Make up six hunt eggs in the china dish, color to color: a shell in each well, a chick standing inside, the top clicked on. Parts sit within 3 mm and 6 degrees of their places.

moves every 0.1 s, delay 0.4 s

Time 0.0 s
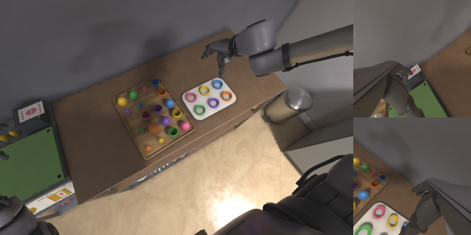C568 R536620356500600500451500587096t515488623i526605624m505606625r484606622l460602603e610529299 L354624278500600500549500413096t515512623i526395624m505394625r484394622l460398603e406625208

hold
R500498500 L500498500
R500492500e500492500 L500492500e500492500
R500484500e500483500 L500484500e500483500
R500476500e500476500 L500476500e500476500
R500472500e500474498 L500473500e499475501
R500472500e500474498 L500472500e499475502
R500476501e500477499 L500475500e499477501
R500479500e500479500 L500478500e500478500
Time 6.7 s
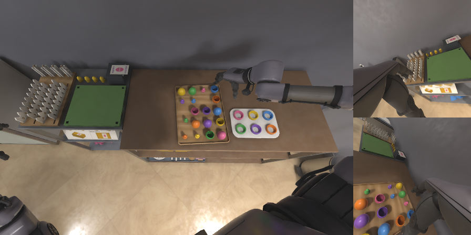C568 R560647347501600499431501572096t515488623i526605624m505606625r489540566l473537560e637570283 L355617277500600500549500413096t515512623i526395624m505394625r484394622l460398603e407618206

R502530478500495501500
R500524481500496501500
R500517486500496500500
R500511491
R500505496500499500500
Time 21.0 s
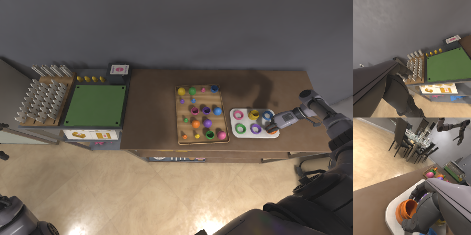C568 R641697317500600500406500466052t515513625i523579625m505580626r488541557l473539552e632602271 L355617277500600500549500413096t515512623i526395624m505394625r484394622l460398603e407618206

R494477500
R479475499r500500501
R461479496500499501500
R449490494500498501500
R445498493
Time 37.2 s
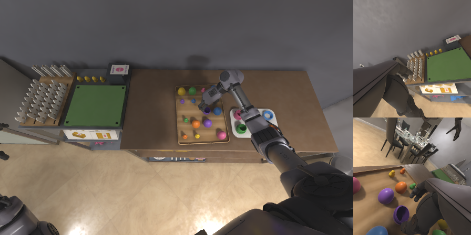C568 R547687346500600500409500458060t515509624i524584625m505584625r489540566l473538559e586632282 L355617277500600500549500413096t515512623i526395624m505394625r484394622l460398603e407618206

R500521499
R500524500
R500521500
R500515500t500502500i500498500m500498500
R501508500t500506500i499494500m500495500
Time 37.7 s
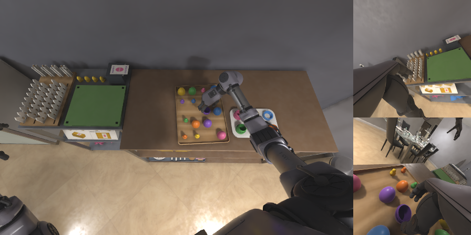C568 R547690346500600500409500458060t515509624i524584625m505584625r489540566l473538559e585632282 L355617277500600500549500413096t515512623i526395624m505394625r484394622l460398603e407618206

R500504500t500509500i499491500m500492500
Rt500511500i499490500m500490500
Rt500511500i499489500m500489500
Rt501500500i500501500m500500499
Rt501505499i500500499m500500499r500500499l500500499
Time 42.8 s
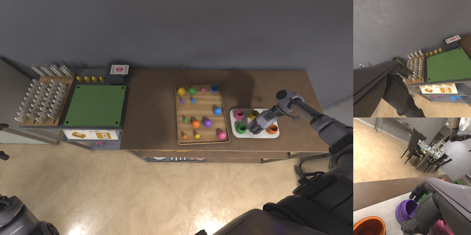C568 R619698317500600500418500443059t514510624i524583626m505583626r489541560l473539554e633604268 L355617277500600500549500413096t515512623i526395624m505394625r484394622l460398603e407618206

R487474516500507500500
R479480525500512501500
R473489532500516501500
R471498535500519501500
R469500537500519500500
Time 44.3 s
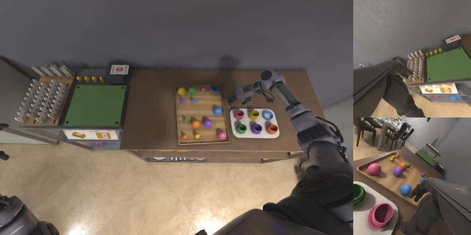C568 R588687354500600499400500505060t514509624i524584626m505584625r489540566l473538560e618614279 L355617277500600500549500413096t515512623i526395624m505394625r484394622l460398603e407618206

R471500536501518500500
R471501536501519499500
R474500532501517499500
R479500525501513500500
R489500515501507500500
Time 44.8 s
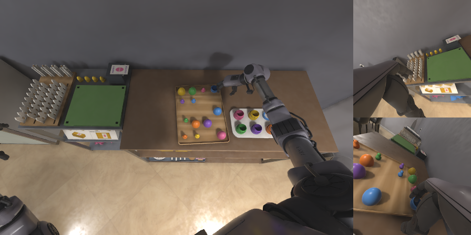C568 R573687373499600499407500538060t514509624i524584626m505584625r489540566l473538560e601622287 L355617277500600500549500413096t515512623i526395624m505394625r484394622l460398603e407618206

R495501507500503499500
R499501501500501499500
hold
R501501499
R501503500
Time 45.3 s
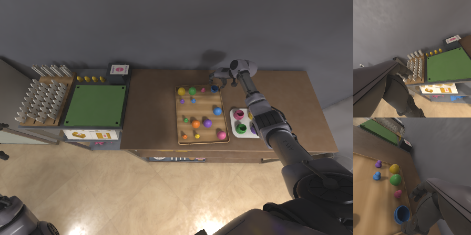C568 R562687386499600500418500557060t514509624i524584626m505584625r489540566l473538560e585622295 L355617277500600500549500413096t515512623i526395624m505394625r484394622l460398603e407618206

R500509500
R500517500
R500524500
R500523500
R500518500
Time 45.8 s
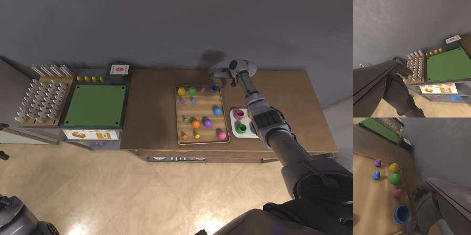C568 R562688386500600500418500558060t514509624i524584626m505584625r489540566l473538560e584622295 L355617277500600500549500413096t515512623i526395624m505394625r484394622l460398603e407618206

R500512500t501503500i500497500m500496500
R500506500t501507500i499494500m500493500
R500503500t500510500i499491500m500490500
Rt500511500i499490500m500489500
Rt500511500i499489500
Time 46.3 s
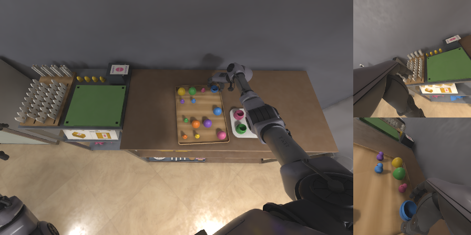C568 R562698386500600500418500558060t514509624i524584626m505584625r489540566l473538560e578620299 L355617277500600500549500413096t515512623i526395624m505394625r484394622l460398603e407618206

Rt500500499i500498499m500498499
Rt501505499i500498499m500498498l500500499
R500495500t501510498i500497499m500496498r500500497l500500497
R500486501t501513498i500495499m500495498
R504473499r500500497l500500498
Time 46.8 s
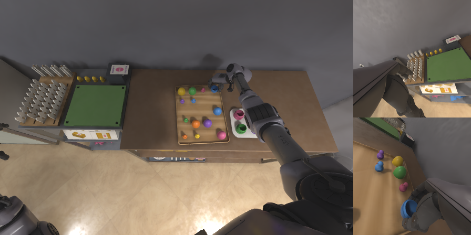C568 R562699386500600500418500558042t515517625i523573626m505574626r489540566l473538560e577619300 L355617277500600500549500413096t515512623i526395624m505394625r484394622l460398603e407618206

R511462494i500494499m500493499r500500497l500500498
R523465486500498500500l500500498
R536479478500497500500r500500497l500500498
R545492472499497501500
R549498470499497501500r500501497l500501498
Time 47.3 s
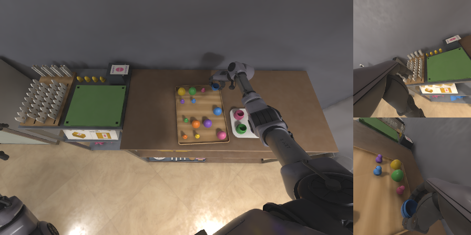C568 R563694386500600500418500558041t515518624i523573625m505574625r489540563l473538557e581621297 L355617277500600500549500413096t515512623i526395624m505394625r484394622l460398603e407618206

R550500471500497501500
R549501471500497500500
R550500471500497500500r500501498l500501498
R550500471499497500500
R550500471499497501500
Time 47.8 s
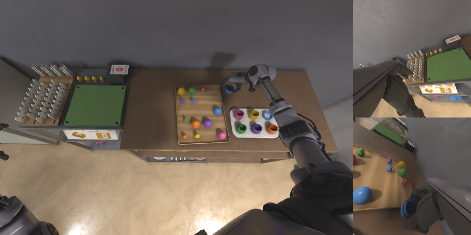C568 R581684375500600500416500554041t515518624i523573625m505574625r488541559l473538554e607620285 L355617277500600500549500413096t515512623i526395624m505394625r484394622l460398603e407618206

R550500470500497501500
R549500471500497500500
R549500471499497500500
R548500471499497501500
R549499471500497501500
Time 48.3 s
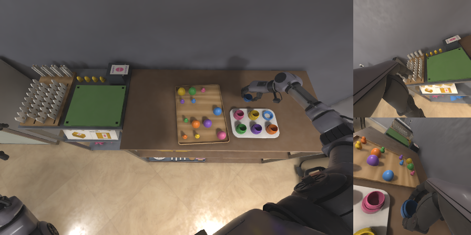C568 R608684359500600500413500549041t515518624i523573625m505574625r488542556l472540551e629604276 L355617277500600500549500413096t515512623i526395624m505394625r484394622l460398603e407618206

R543499474500497500500
R533500480499497500500
R520500487
hold
R502500498
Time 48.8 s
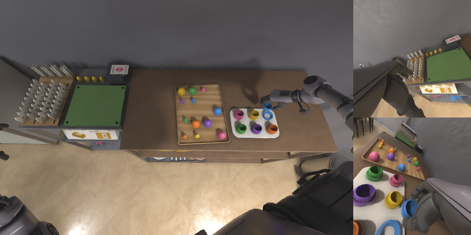C568 R634684344500600501410500545041t515518624i523573625m505574625r488542556l472540551e638589274 L355617277500600500549500413096t515512623i526395624m505394625r484394622l460398603e407618206

hold
hold
R500508500
R501517500
R500526499
R500529500
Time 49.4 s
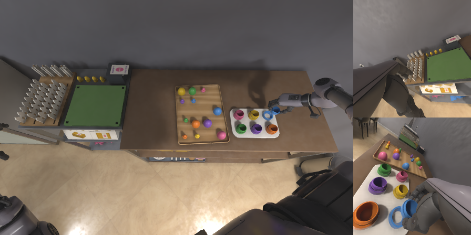C568 R641684340500600500410500543041t515518624i523573625m505574625r488542556l472540551e638587274 L355617277500600500549500413096t515512623i526395624m505394625r484394622l460398603e407618206

R500525500
R499518500t500509499i500496500m500495499r500501500l500501500
R500509500t500503500i500499500m500498500r500501500l500501500
R500504500t500499500i500501500m500501500r500499500l500499500
Rr500499500l500499500
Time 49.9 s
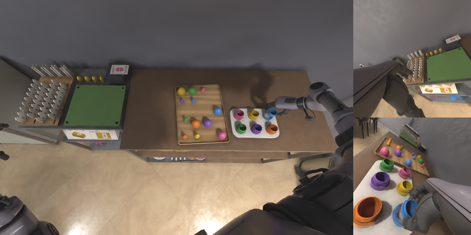C568 R641693340500600500410500543041t515518624i523573625m505574625r488542556l472540551e633599275 L355617277500600500549500413096t515512623i526395624m505394625r484394622l460398603e407618206

Rt500499500i500501500m500501500
Ri500501500m500501500
Rt500497500i500503500m500503500
Rt500494500i501507500m500508500r500499503l500499502
Rt500494500i501508500m500508500r500499505l500499505
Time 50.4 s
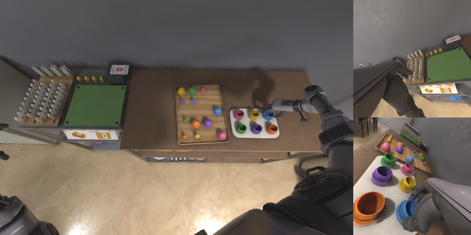C568 R641698339500600500410500543044t515516624i523574625m505575626r488542556l472540551e628604277 L355617277500600500549500413096t515512623i526395624m505394625r484394622l460398603e407618206

Rr500500507l500499505
Rt500499500r500499506l500499505
R500495500r500499505
R501486500l500500502
R501480500l500500501
R500478500l500500501
R499483500
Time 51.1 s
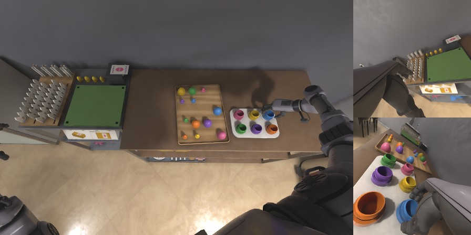C568 R641698339500600500410500543060t515509624i524584625m505584626r489541563l473538557e628604277 L355617277500600500549500413096t515512623i526395624m505394625r484394622l460398603e407618206

hold
hold
hold
hold
Rt500499500i500502500m500498499
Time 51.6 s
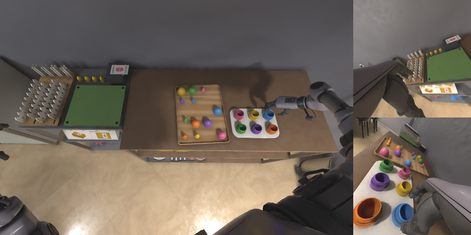C568 R641689339500600500410500543060t515509624i524584625m505584626r489540566l473538559e636595273 L355617277500600500549500413096t515512623i526395624m505394625r484394622l460398603e407618206

Rt500494501i501507501m500485494
Rt500487501i501514501m500467477
Rt500482499i501517499m500464460
Rt500485498i501513498m500477458
hold
Rm500499490
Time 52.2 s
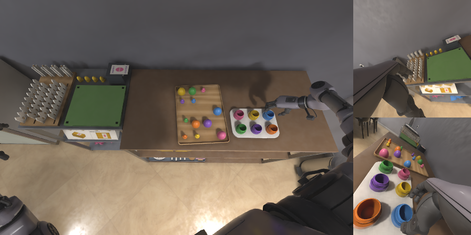C568 R641689339500600500410500543061t515508625i524587626m505579624r489540566l473538559e636594274 L355617277500600500549500413096t515512623i526395624m505394625r484394622l460398603e407618206

Rm500500497
Rt501503501i500499500
R495497502t501508501i500496501
R488492506t500511501i499493501
R474491513500501500500t500512501i499491501
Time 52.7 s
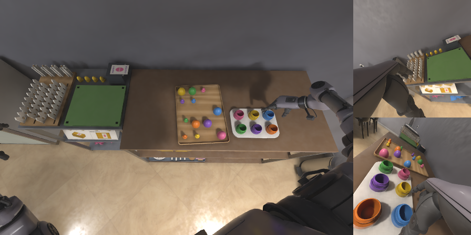C568 R641689339500600500410500543071t515488623i526605625m505543576r489540566l473538559e636594274 L355617277500600500549500413096t515512623i526395624m505394625r484394622l460398603e407618206

R460495520t500511500i499490500
R449499524500501500500t500511500i499490500
R446500526501501500500t500511500i499490500
R446500526501502500500t500511500i499490500
R446500526t500511500i499490500
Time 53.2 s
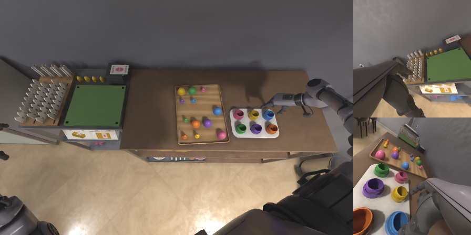C568 R634686343500600500410500543054t515501625i525595626m505544575r489540566l473538559e637591274 L355617277500600500549500413096t515512623i526395624m505394625r484394622l460398603e407618206

R446500526500501500500t500509500i499490500
R446500527500501500500t500507500i499489500
R447500527501502500500t500507500i499489500
R447501526501502500500t499508500i499492500
R448501525t500503500i500494500
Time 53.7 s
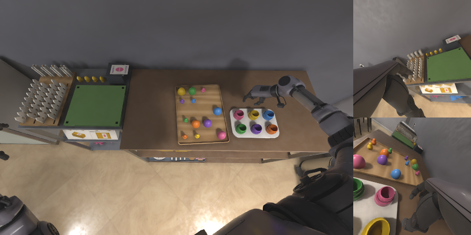C568 R610686354500600500411500545031t515516625i524581626m505544575r489540566l473538559e632601274 L355617277500600500549500413096t515512623i526395624m505394625r484394622l460398603e407618206

R446500526500501500500t500504500i500495500
R446499526500502500500t501504499i500494499m500500499
R448500525t500502500i500498500m500500499
R447501526t500501500m500499500
R447500526501501499500m500500501
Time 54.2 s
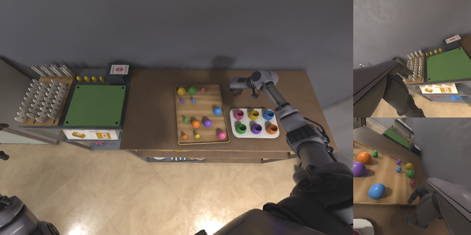C568 R579686369500600500412500547013t515527625i522565626m505544575r489540566l473538559e612619280 L355617277500600500549500413096t515512623i526395624m505394625r484394622l460398603e407618206

R453499523i500501500
R464500517500502500500
R478500511500501500500
hold
R499500501
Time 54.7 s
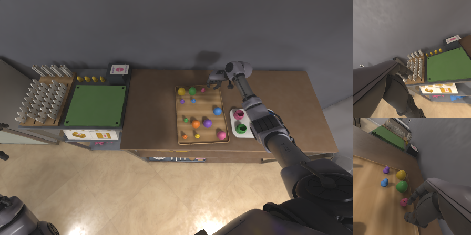C568 R555686381500600500413500549008t515530625i522563626m505543574r489540566l473538559e584625292 L355617277500600500549500413096t515512623i526395624m505394625r484394622l460398603e407618206

hold
hold
R500507500
R500518500
R500525499
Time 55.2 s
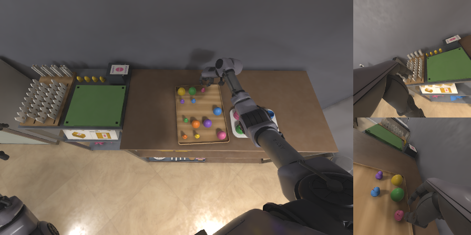C568 R545686386500600500414500550009t515530625i522563626m505544575r489540566l473538559e573623297 L355617277500600500549500413096t515512623i526395624m505394625r484394622l460398603e407618206

R500525500
R501517500
R500507501
hold
Rt500501500i500499500
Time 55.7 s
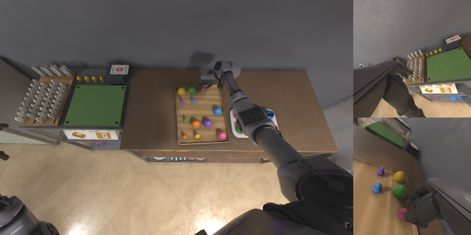C568 R544692385500600500414500550009t515530625i522563626m505544575r489540566l473538559e570622298 L355617277500600500549500413096t515512623i526395624m505394625r484394622l460398603e407618206

Rt500504500i500495500
Rt500506500i500494500
Ri500494500
Rt500502499i500497499
Rt501505498i500494497m500500498r500500499l500500499
Ri500495498m500500497r500500497l500500498
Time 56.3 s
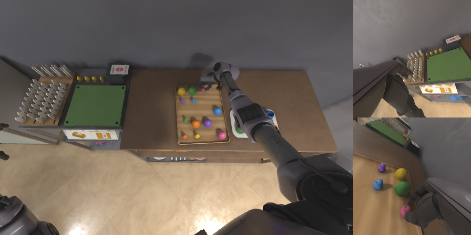C568 R545697386500600500414500550007t515531625i522562626m505544575r489540566l473538559e568620301 L355617277500600500549500413096t515512623i526395624m505394625r484394622l460398603e407618206

Rt501507499i500494499m500500497l500500497
Rt501506499m500500497r500500497
hold
Rm500500497r500501498l500501499
hold
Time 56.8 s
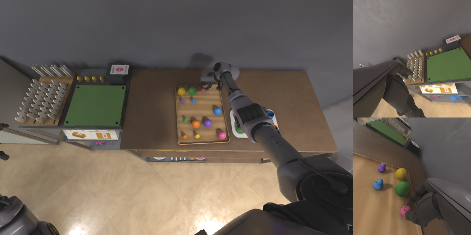C568 R545697386500600500414500550003t515533624i521559625m505544573r489540564l473538558e568620301 L355617277500600500549500413096t515512623i526395624m505394625r484394622l460398603e407618206

R500495500
R500486500
R504472497
R509460493500499500500
R520464483500497500500
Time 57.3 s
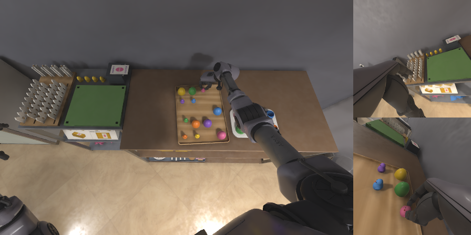C568 R545697386500600500414500550003t515533625i521558626m505544569r489541561l473538556e568620301 L355617277500600500549500413096t515512623i526395624m505394625r484394622l460398603e407618206

R532478472500495500500
R541491463499494500500
R544498461499493501500
R544500462500493501500
R545500461500493501500
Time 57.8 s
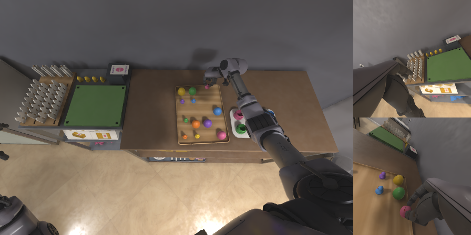C568 R550681381500600501412500548003t515533625i521558626m505544568r488541561l473538556e579625293 L355617277500600500549500413096t515512623i526395624m505394625r484394622l460398603e407618206

R545500461499494500500
R544500462499494500500
R544501462499494501500
R544500462499494501500
R538500468500494501500
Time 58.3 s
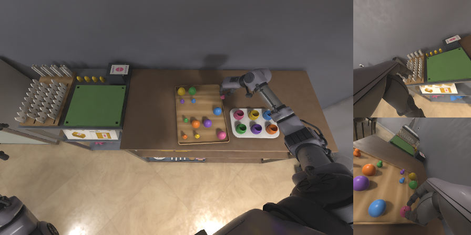C568 R572680362500600501407500538003t515533625i521558626m505544568r489541561l473538556e611621278 L355617277500600500549500413096t515512623i526395624m505394625r484394622l460398603e407618206

R530499475500495500500
R519500485
hold
R502500499
hold
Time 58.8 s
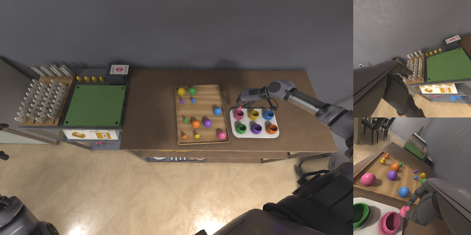C568 R591680345500600501404500528003t515533625i521558626m505544568r489541561l473538556e637593272 L355617277500600500549500413096t515512623i526395624m505394625r484394622l460398603e407618206

Rl500500499
R500505500t501503499i500497499
R500512500t500501500i500499500l500500501
R499521499t500501500i500499500l500500501
R500526500t500501500i500499500
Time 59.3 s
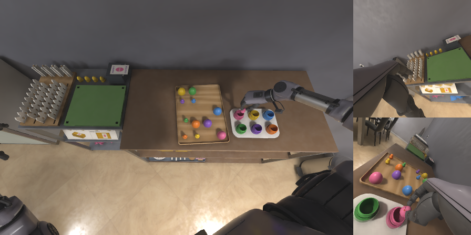C568 R596680341500600500404500526003t515533625i521558626m505544568r489541561l473538555e639584275 L355617277500600500549500413096t515512623i526395624m505394625r484394622l460398603e407618206

R499525500
R499520500
R500511500t500497499i500502499
R501505500t500495499i500505499
Rt501495499i501506499
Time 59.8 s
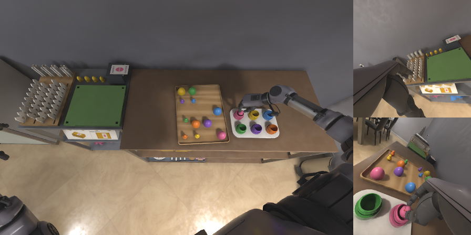C568 R596689341500600500404500526004t515533625i521559627m505544568r488541561l473538556e636597270 L355617277500600500549500413096t515512623i526395624m505394625r484394622l460398603e407618206

R500501500t500495500
Rt500495501i500505501
Rt500497501i500502500m500500506r500499506l500499504
Rt500502500i500498499m500500504r500499504l500499503
Rm500500501r500500501l500500501
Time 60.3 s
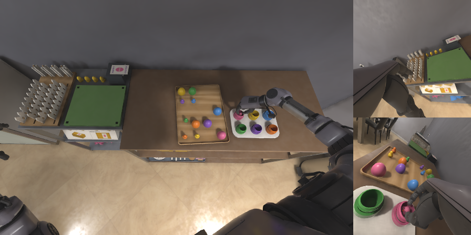C568 R596693341500600500404500526007t515530623i522562625m505544568r489541561l473538556e633605268 L355617277500600500549500413096t515512623i526395624m505394625r484394622l460398603e407618206

Ri500498500m500500497r500500498l500500498
Rr500500497
Rt500501500m500500498r500501498l500500498
R499492500t499498501i500503501m500500504r500500504l500500503
R498482499m500500505l500500503
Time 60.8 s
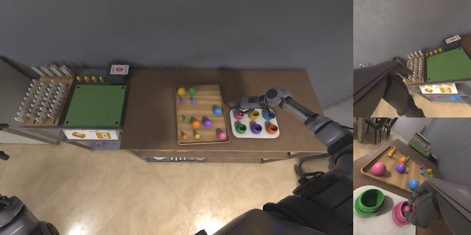C568 R596694341500600500404500526005t515532623i522560624m505544572r489540564l473538558e633605268 L355617277500600500549500413096t515512623i526395624m505394625r484394622l460398603e407618206

R486480493500499500500t500498501
R469486484r500500501
R454493476500498501500
R451498475500498500500
R451500475500498500500
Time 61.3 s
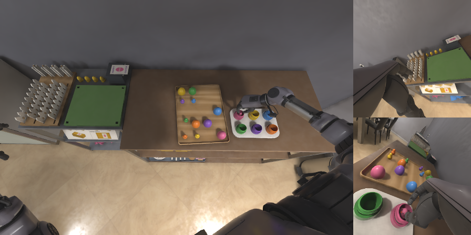C568 R595689340500600500404500526008t515530624i522562625m505543574r489540566l473538559e635601269 L355617277500600500549500413096t515512623i526395624m505394625r484394622l460398603e407618206

R450500475
R450500475500498501500
R451500476
R451500476500498500500
R450500475500498500500
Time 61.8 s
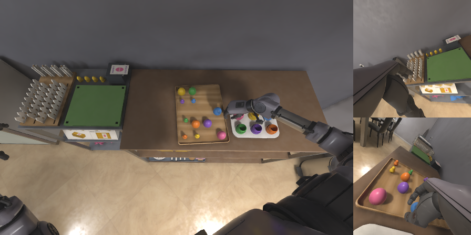C568 R575686330501600500403501524008t515530625i522563625m505543574r489540566l473538559e636603263 L355617277500600500549500413096t515512623i526395624m505394625r484394622l460398603e407618206

R450500475500498500500
R451500476500498500500
R458500479500498500500
R468500484
R483500491
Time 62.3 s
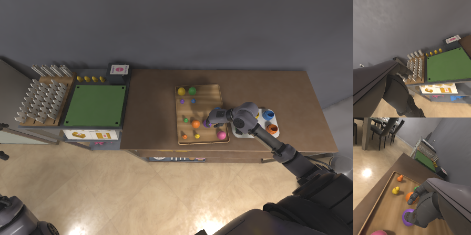C568 R550686317500600500402500521008t515530625i522563625m505543574r489540566l473538559e619628248 L355617277500600500549500413096t515512623i526395624m505394625r484394622l460398603e407618206

R493500497
hold
hold
hold
hold
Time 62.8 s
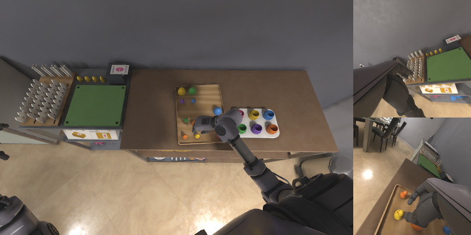C568 R531686307500600500402500518008t515530625i522563625m505543574r489540566l473538559e593643235 L355617277500600500549500413096t515512623i526395624m505394625r484394622l460398603e407618206

R500512499
R500523499
R499526499
R499522500500499500500
R500513500
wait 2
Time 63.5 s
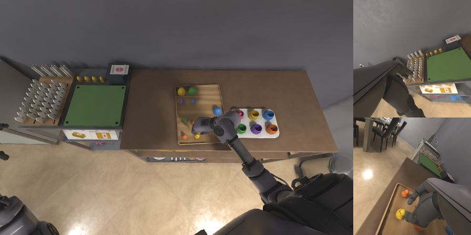C568 R531691307500600500402500518008t515530625i522563625m505543574r489540566l473538559e591644233 L355617277500600500549500413096t515512623i526395624m505394625r484394622l460398603e407618206

Rt500503500i500499500
Rt500506500i500496500
Rt500506500
Rt500506500i500496500
Rt500503499i500498499
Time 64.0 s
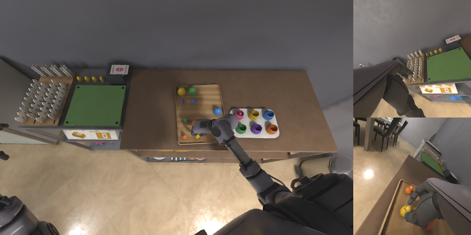C568 R531697307500600500402500517008t515530625i522563625m505543574r489540566l473538559e589645233 L355617277500600500549500413096t515512623i526395624m505394625r484394622l460398603e407618206

Rt501504498i500496498m500500497r500500497l500500498
Rt501506498i500494498
Rm500500497r500500497l500500497
Rm500500497r500500497
hold
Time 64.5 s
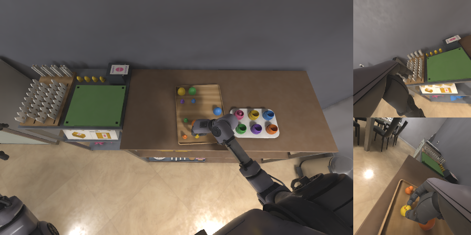C568 R531697307500600500402500517002t515535625i522561626m505543574r489540566l473538559e589645233 L355617277500600500549500413096t515512623i526395624m505394625r484394622l460398603e407618206

Rm500500498r500501498l500501499
R500499500
R500490500
R501479501
R507466504
R517460507
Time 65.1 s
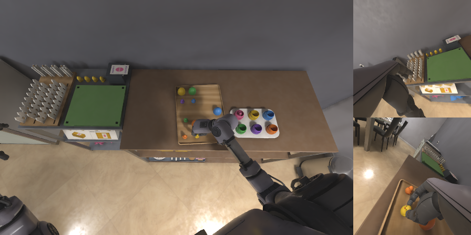C568 R531697307500600500402500517002t515535625i522560625m505544569r489540561l473538556e589645233 L355617277500600500549500413096t515512623i526395624m505394625r484394622l460398603e407618206

R533468512
R547483517
R555495520
R557499521
R556501521
